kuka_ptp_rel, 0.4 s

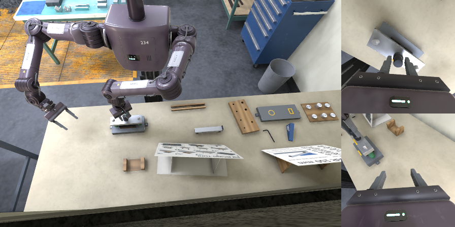R joints 100 102 -122 100 -47 34 -149, 391 -412 1018, 34 62 -71, 88 -48 0, 70. L joints 91 -10 -108 93 -71 0 50, 326 -118 986, 0 0 -100, 61 -79 0, 37. Torso joints 862. Base. Camera 797 159 1922, -48 0 -88, -3 100 2

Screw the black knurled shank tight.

R: PTP_REL {A1 0.12, A2 0.18, A3 0.37, A4 0.18, A5 -0.50, A6 -0.05, A7 0.00}
L: PTP_REL {A1 -0.42, A2 0.59, A3 0.75, A4 0.29, A5 -0.60, A6 -0.35, A7 47.35}
SET_torso({t1 -2.1})
